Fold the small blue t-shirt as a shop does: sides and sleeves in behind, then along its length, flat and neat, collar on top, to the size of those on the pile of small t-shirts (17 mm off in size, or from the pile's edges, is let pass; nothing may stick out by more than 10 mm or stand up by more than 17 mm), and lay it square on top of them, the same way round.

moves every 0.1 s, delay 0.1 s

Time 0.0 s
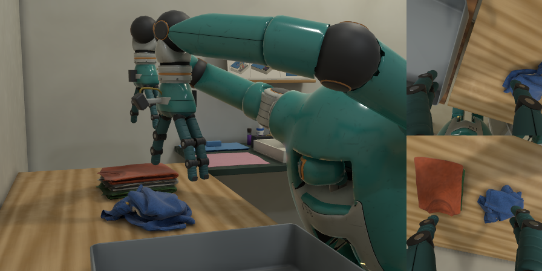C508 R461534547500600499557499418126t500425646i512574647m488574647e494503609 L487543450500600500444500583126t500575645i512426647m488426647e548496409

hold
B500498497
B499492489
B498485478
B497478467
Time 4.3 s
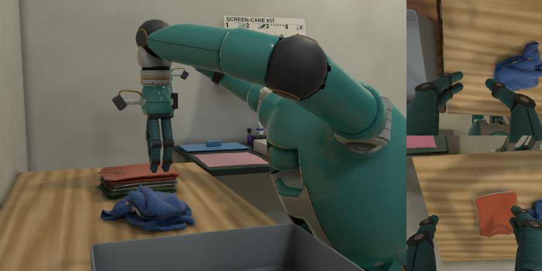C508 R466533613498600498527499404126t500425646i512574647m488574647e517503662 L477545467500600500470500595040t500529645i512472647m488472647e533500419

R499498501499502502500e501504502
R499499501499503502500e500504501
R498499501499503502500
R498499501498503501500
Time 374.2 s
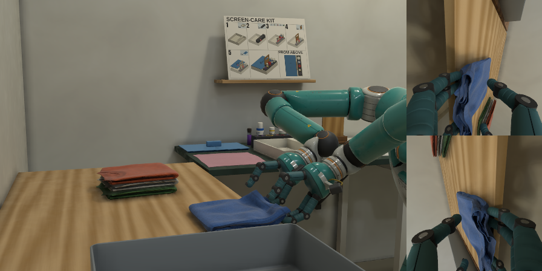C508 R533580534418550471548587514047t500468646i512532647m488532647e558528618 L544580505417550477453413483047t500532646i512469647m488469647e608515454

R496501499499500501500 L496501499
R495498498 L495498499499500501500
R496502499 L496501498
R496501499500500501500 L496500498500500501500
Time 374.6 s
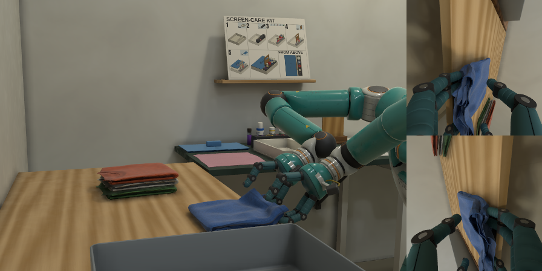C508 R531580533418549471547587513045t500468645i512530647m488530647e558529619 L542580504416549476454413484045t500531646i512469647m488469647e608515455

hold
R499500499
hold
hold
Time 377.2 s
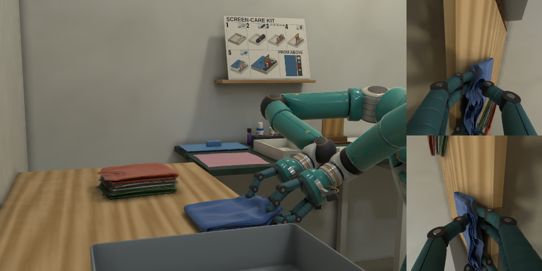C508 R532583534417548471547588513005t500486647i512508649m488509648e558531618 L542583504416548476454413484004t500511647i512491648m488491648e607518455

Rm500491498 Li500509499m500507499
Rt500510496i500491496m500494497 Li500504498m500508499
Rt500516494i500486495m500490495 Lm500508499
Rt500521490i500482492m500486492 Lt500489496i500510496m500507497
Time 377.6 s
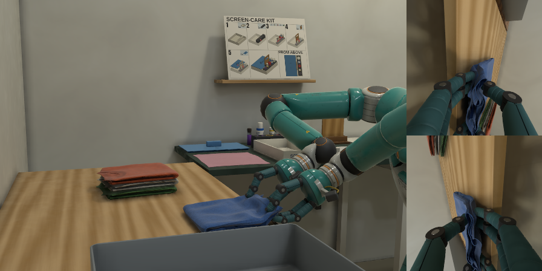C508 R532583533417548471546588513003t500486647i512506648m488507648e558531618 L542583504416548476454413484004t500514647i512492648m488494649e607518455

Rt500521490 Lt500483493i500515494m500511494
Lt500479490i500518492m500514492
Lt500479490
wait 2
R500494500500500499500 L499494500500500499500
R499488500501500497500 L499489500500500497500
R498485500501500497500 L498485500501500497500
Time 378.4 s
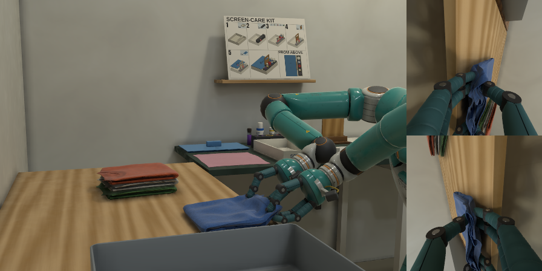C508 R531582533418549471547587513003t500486646i512506648m488507647e558529619 L542581504416549476453413484002t500513647i512494648m488494647e608516454

R497485499501500497500 L497485499501500497500e504484498
R497485499501500497500 L497485498501500497500
R496484499501500497500 L496484498501500496500
R495483499502500495500 L495484498502500495500
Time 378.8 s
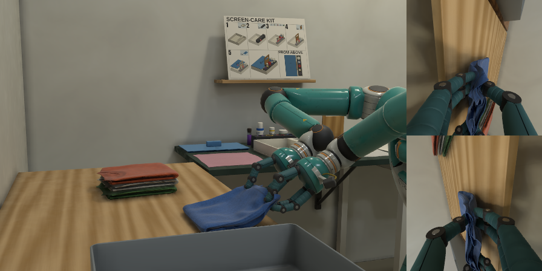C508 R530575533420553472552584514003t500487646i512506648m488507647e558524620 L541575503419554477449416482001t500513647i512494648m488494647e610510453

R494482498503500493500t500520491 L494482498502500494500
R494481498503500493500 L494480498502500493500
R493481498502500493500 L493480498502500492500
R492480497502499493500 L491480497502500493500e507482499
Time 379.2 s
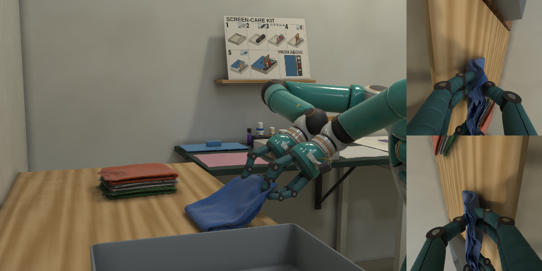C508 R528568532426562474559579517003t500487646i512506648m488507648e559517620 L538568503424562479442421480001t500513647i512494648m488494648e613504452

R491480497502499493500 L491479497502500493500
R491480497503500493500 L491480497503500493500
R490480497503500493500 L491481497503500492500
R489482496503500491500 L489481496503500491500
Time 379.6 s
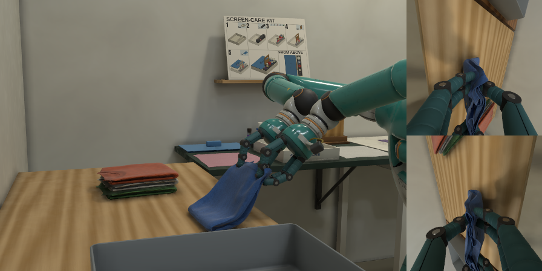C508 R524559531433570476567571520003t500487646i512506648m488508648e560511620 L534559502431570481434429477001t500512647i512494648m488494648e615498453

R488483497503500490500 L488482496503501491500
R487483496503500490500 L486483496503501490500
R486484495503500490500 L486484495503500490500
R485484495503499490500 L486484495503500490500
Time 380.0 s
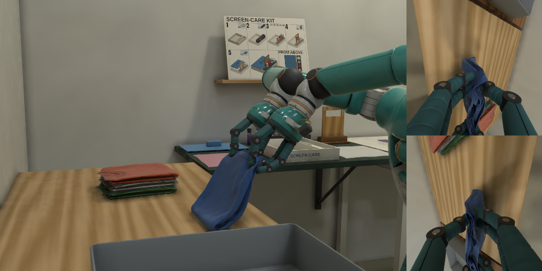C508 R519552530444580479577560523003t500487646i512506648m488508648e560508616 L529552500442580485424440475001t500512646i512494648m488494648e614496455

R487484496504499491500 L487484496503500490500
R490484497504500491500 L490483497503500490500
R493484498503500491500e503490484 L493484498503500491500
R496490499502500494500 L497490499
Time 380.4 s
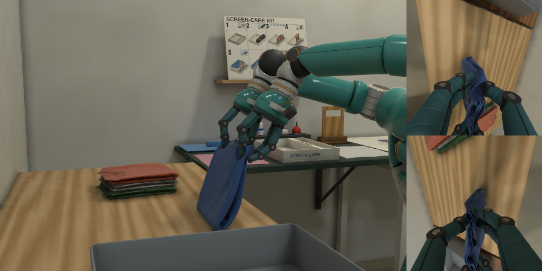C508 R514545528456588483584547526002t500487646i512506648m488508648e561504609 L525545498455588489416453472001t500512646i512493648m488494648e610495460

hold
hold
L500500499500500500500
hold
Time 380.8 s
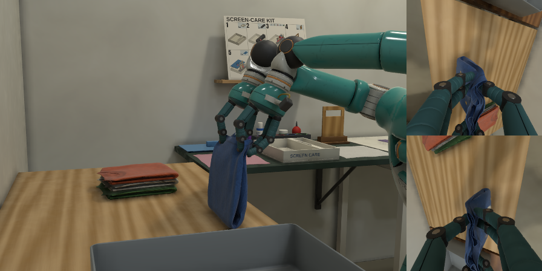C508 R514543528459590484586544527002t500487646i512506648m488508648e561504607 L524544498457590490415456472001t500512646i512493648m488494648e610495461

hold
hold
hold
hold
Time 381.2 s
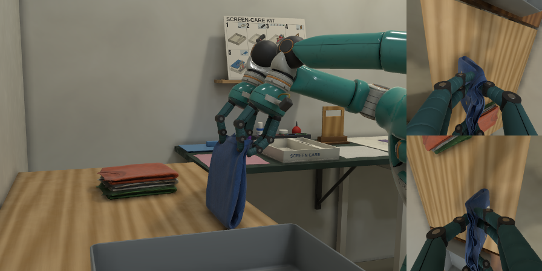C508 R514543528459590484586544527002t500487646i512506648m488508648e561504607 L524543498457590490415456472001t500512646i512493648m488494648e610495461

hold
hold
hold
hold
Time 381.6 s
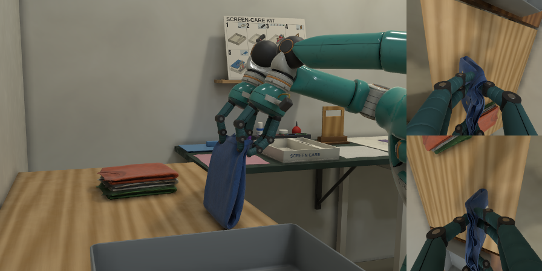C508 R514543528459590484586544527002t500487646i512506648m488508648e561504607 L524544498457590490415456472001t500512646i512493648m488494648e610495461

hold
hold
hold
hold
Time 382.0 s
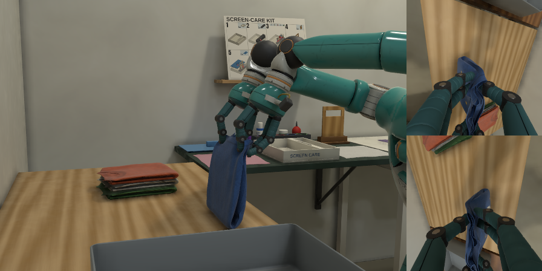C508 R514543528459590484586544527002t500487646i512506648m488508648e561504607 L524544498457590490415456472001t500512646i512493648m488494648e610495461

hold
hold
hold
hold
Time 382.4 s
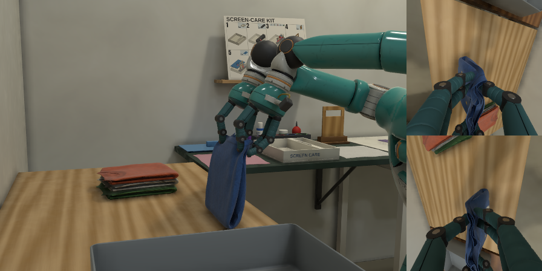C508 R514543528459590484586544527002t500487646i512506648m488508648e561504607 L524544498457590490415456472001t500512646i512493648m488494648e610495461

hold
hold
hold
hold
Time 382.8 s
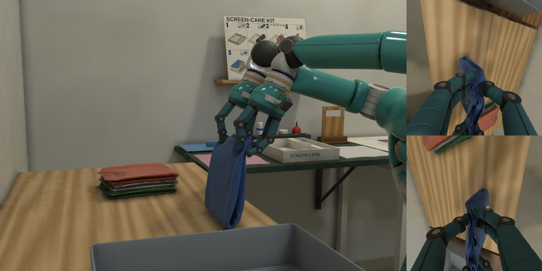C508 R514543528459590484586544527002t500487646i512506648m488508648e561504607 L524544498457590490415456472001t500512646i512493648m488494648e610495461

hold
hold
hold
R500493500501500496500 L499492500501500496500
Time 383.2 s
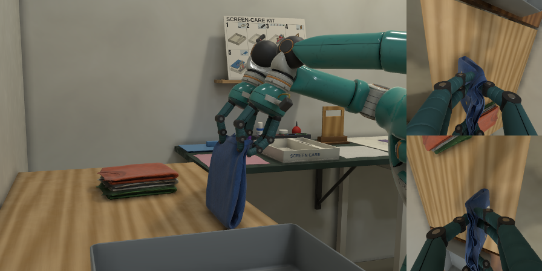C508 R514543528459590484586544527002t500487646i512506648m488508648e561504607 L524544498457590490415456472001t500512646i512493648m488494648e610495461

R499485500502500493500 L499485500502500493500
R499481500503500492500 L499481500502500492500
R500481500503500492500 L500482500502500492500
R499482500503500492500 L500482500503500491500
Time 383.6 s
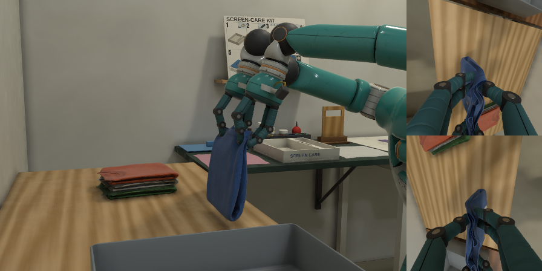C508 R514537528469594487590533528002t500488646i512506648m488508648e563501601 L524537498467594493410466471001t500512646i512493649m488494648e608493467

R500483500503499492500 L500483500503500492500
R503485501502499495500 L503484501502500495500
R507485502501500497500 L507486502500500497500
R513486505 L514486505500500498500
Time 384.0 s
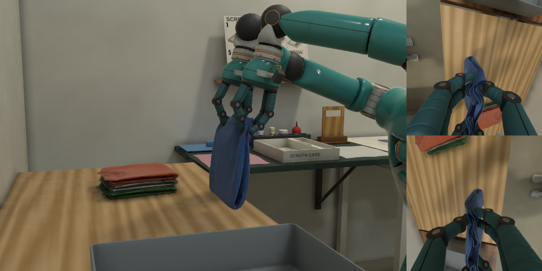C508 R515530529477597489592525529002t500488646i512506648m488508648e565497596 L526530499475597496408475470001t500511646i512493649m488494648e606491472

R519486506501500499500 L519486507
R523487508501500499500 L523487507500500498500e512487491
R526489508501500498500e502491516 L526489507501500498500
R527491509e501492516 L527491508501500498500
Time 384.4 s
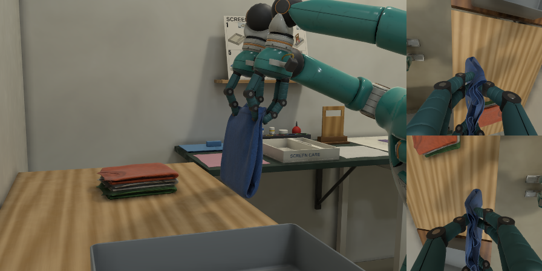C508 R525524531479597490593523529002t500488646i512506648m488508648e565494601 L535524502477597496407477470001t500511646i512493649m488494648e611486468

R526493509500500498500e501494517 L526494509501500498500
R526496509 L525496509
R525498509 L525498508
R526499508 L526498508
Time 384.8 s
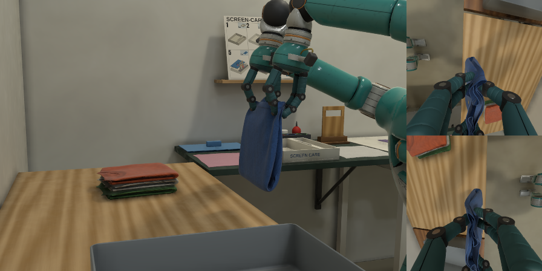C508 R536522535481598490593522529002t500488646i512506648m488508648e565492609 L546523505479598497407479470001t500511646i512493649m488494648e616483463

R526499509 L527498508
R527499509 L527499509
R528499510 L528499509
R529499510e504493513 L529499509
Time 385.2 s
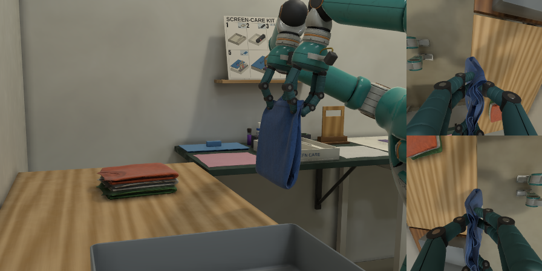C508 R548522539481598490593521529002t500488646i512506648m488508648e566492615 L558522509479598497407479470001t500511646i512493649m488494648e621481458

R530499510 L530499510
R531499510 L531499510
R532499510501500500500 L532499510e513492494
R532499511 L533500511e513491495
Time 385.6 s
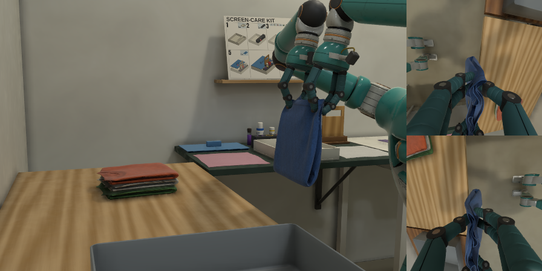C508 R561522543481598490593522529002t500488646i512506648m488508648e567489619 L571522513479598497407479470001t500511646i512493649m488494648e626479455

R531500511 L532500510
R519500507 L520500506
R507500502 L506500502
hold
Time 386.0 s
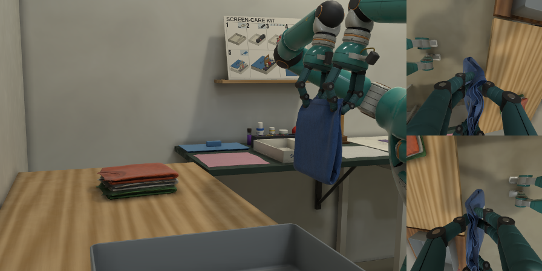C508 R570522546481598490593521529002t500488646i512506648m488508648e568488622 L580522516479598497407479470001t500511646i512493649m488494648e629477454

hold
hold
hold
hold
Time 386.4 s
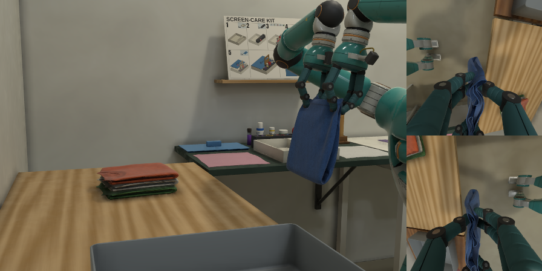C508 R570522546481598490593521529002t500488646i512506648m488508648e568488621 L580522516479598497407479470001t500511646i512493649m488494648e629477454

hold
B504498500
B512493499
B522488498
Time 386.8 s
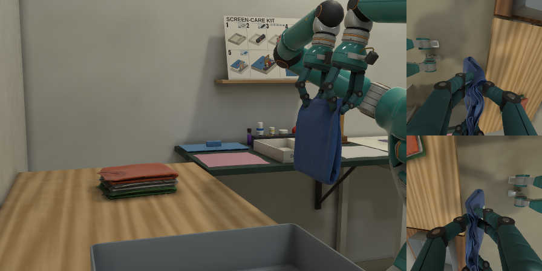C508 R569521546481598491593521529002t500488646i512506648m488508648e566488622 L579522516479598497407479470001t500511646i512493649m488494648e626477454

R496502501 B530483498
B537479498
B544475497
B550472496
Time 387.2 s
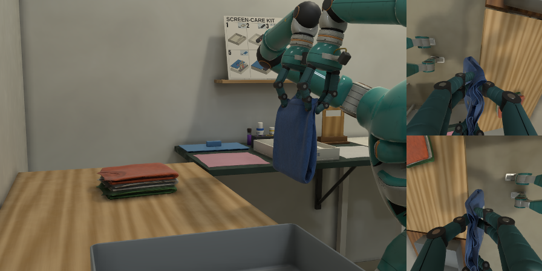C508 R551522551481598491593521529002t500488646i512506648m488508648e549488626 L561522521479598497407479471001t500511646i512493649m488494648e608477458

B554469496
B557467496
B559466496
B560466496
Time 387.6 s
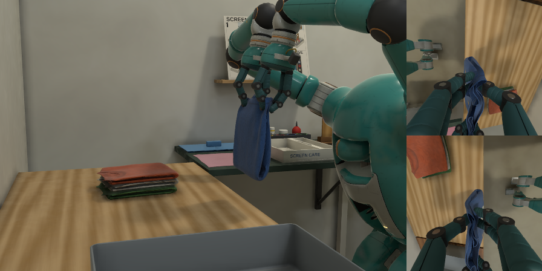C508 R523522559481598491594521528002t500488646i512506648m488508648e523488634 L532522528479598497406479472001t500511646i512493649m488494648e580477465

B560467496
B558468496
B554469496
B550472496
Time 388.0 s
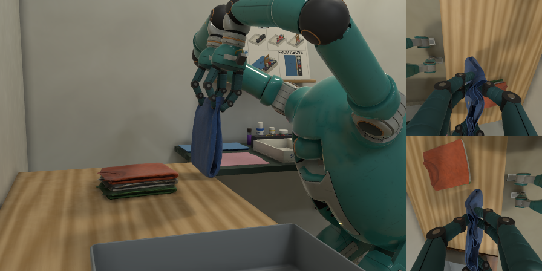C508 R494522566481598491594521526002t500488646i512506648m488508648e496488642 L504522536479598497406479473001t500511646i512493649m488494648e550477472

B544475497
B538479497
B530483498
B522488499
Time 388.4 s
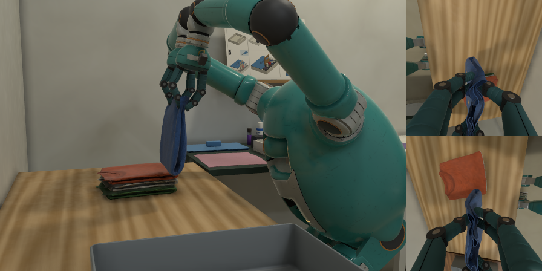C508 R475522572481598491594521526002t500488646i512506648m488508648e477488647 L484522542479598497406479474001t500511646i512493649m488494648e531477478

B513492499
hold
hold
hold
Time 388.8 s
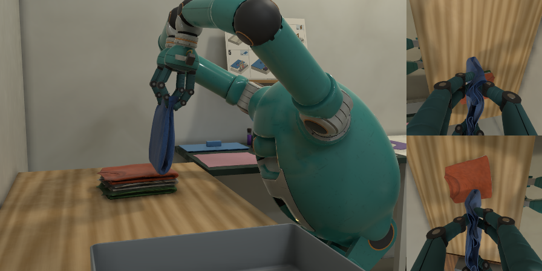C508 R472522573481598491594521525002t500488646i512506648m488508648e474488649 L481522543479598497406479474001t500511646i512493649m488494648e527477479

hold
L499500500
hold
hold
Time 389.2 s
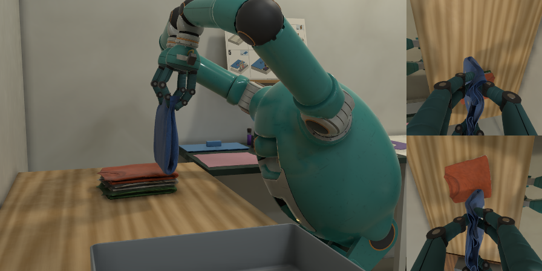C508 R472522573481598491594521525002t500488646i512506648m488508648e474488649 L481522543479598498406479474001t500511646i512493649m488494648e527477479

hold
hold
hold
hold
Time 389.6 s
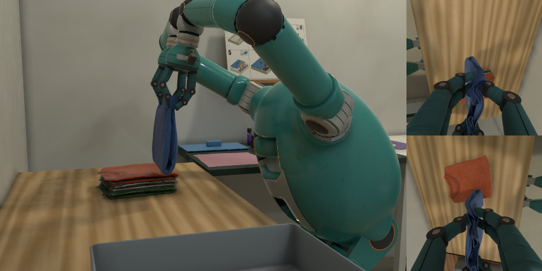C508 R472522573481598491594521525002t500488646i512506648m488508648e474488649 L481522543479598498406479474001t500511646i512493649m488494648e527477479

hold
hold
hold
hold
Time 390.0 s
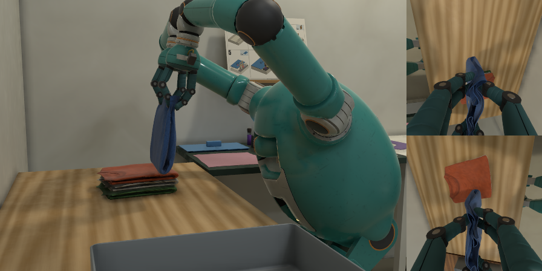C508 R472522573481598491594521525002t500488646i512506648m488508648e474488649 L481522543479598498406479474001t500511646i512493649m488494648e527477479

hold
hold
hold
hold
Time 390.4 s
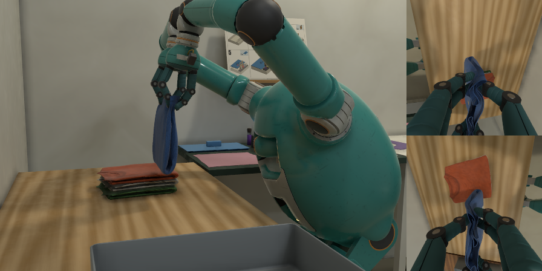C508 R472522573481598491594521525002t500488646i512506648m488508648e474488649 L481522543479598498406479474001t500511646i512493649m488494648e527477479

hold
hold
R499501511500499499500 L500501512500499499500
R498502522501499498500 L500502523501499498500
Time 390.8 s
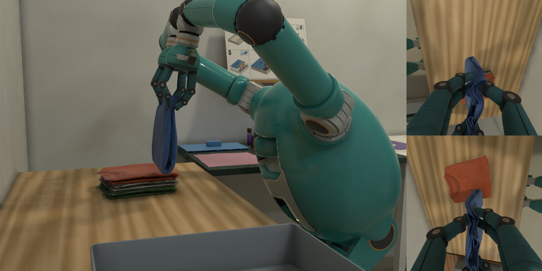C508 R472522574481598491594521526002t500488646i512506648m488508648e474488650 L481522544479598498406480473001t500511646i512493649m488494648e526477480

R497502527501499498500 L500502528501499498500
R497501525501498498500 L501501527501498498500
R497501523501498498500 L501501524501498498500
R498502522501498498500 L501501523501498498500
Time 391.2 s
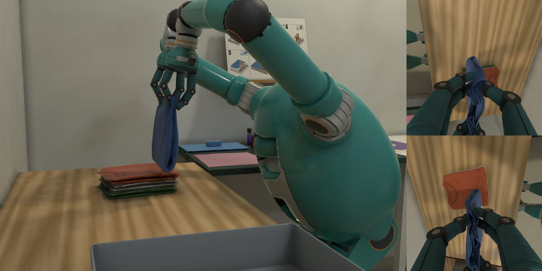C508 R471523585484598492594517528002t500488646i512506648m488508648e475491660 L482523556483598498406483471001t500511646i512493649m488494648e521475489

R498501521501498498500 L500502522
R498501520501498498500e507502519 L500502521501499498500
R498502519501499498500 L500501519501498498500
R498501517501499498500 L501501518501498498500
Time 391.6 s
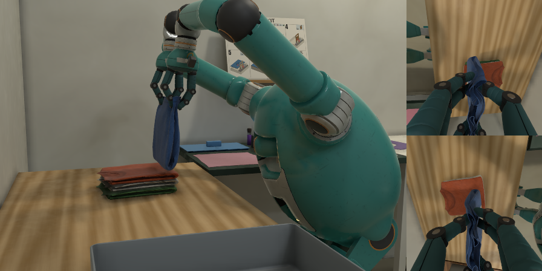C508 R470523594487599492594515531002t500488646i512506648m488508648e478493668 L482523565485599499406486468001t500511646i512493649m488494648e517474496

R498501516501498498500 L500501516501499498500
R498501514501498498500 L500501515501499498500
R498501513501498498500 L500501514501498498500
R499501512501498498500 L500501512501498498500
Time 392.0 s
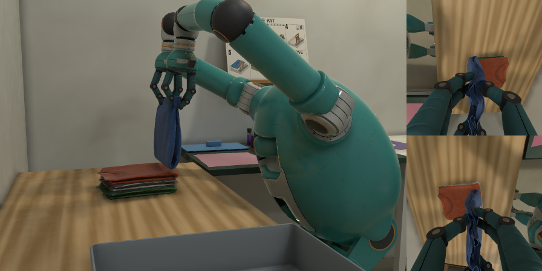C508 R470524600490599493593511534002t500488646i512506648m488508648e480494673 L482524572488599500407489466001t500511646i512493649m488494648e515474502

R499500510501499498500 L500501510501498498500
R499500508501499498500 L500501509501499498500
R499500507501498498500 L500500507501499498500
R499501506501498498500 L500500505500498498500
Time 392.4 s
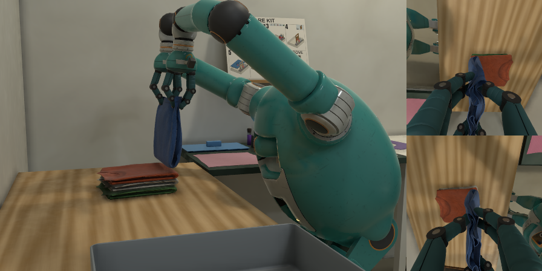C508 R469524604493600494593508536002t500488646i512506648m488508648e481495676 L482524575491600501407492464001t500511646i512493649m488494648e513475506

R499501504501498498500 L500500504500498498500
R499500502501498498500 L500500502501499498500
L500500500501499499500
hold
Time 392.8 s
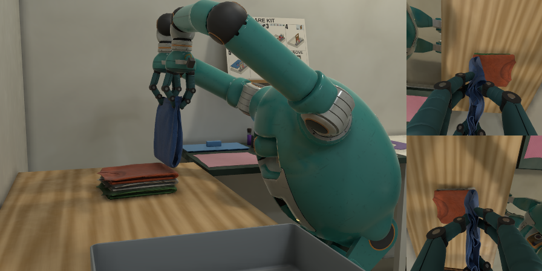C508 R469524605496600495592506539002t500488646i512506648m488508648e481496676 L482524577494600501408495462001t500511646i512493649m488494648e513475507

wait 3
L500500500
R502501500500500499500 L501501501500500499500
R504503501500500498500 L504503501500500498500
R505505502501500498500 L505505501501500498500e501499499
